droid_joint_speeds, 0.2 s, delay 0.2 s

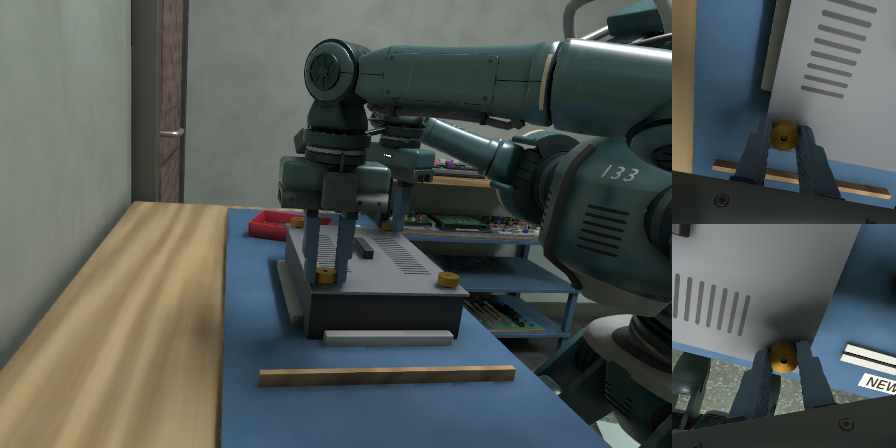R joints 109 34 -86 110 -70 98 -132, 384 -100 90, 0 0 -100, 49 -87 0, 23. L joints 118 23 -111 74 -63 89 135, 534 134 88, -1 0 -100, -100 1 1, 23. Torso joints 249. Base. Camera 648 643 272, -22 -94 -24, -97 20 10

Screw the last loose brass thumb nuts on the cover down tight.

[0.27, -0.02, -0.31, -0.02, 0.15, -0.19, 2.04, 1.00, -0.13, 0.02, 0.23, -0.01, -0.17, 0.14, -2.07, 1.00, -0.004, 0.000, 0.000, 0.00]
